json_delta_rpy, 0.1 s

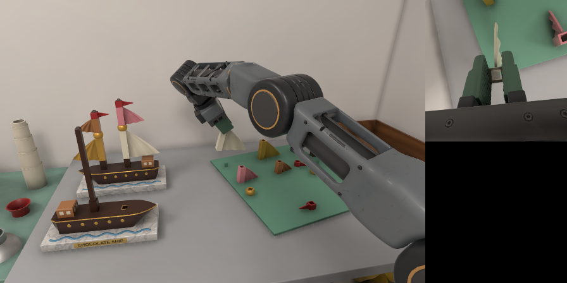R 666 134 932, 14 -58 -80, -99 -1 -17, 17. Base. Camera -105 317 1240, 89 -17 -41, -19 -98 0

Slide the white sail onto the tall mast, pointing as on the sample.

{"arm": {"position": {"x": -5.3, "y": 8.3, "z": 9.3}, "rotation": {"roll": 3.4, "pitch": -2.2, "yaw": -5.2}, "grip": 0.14}}
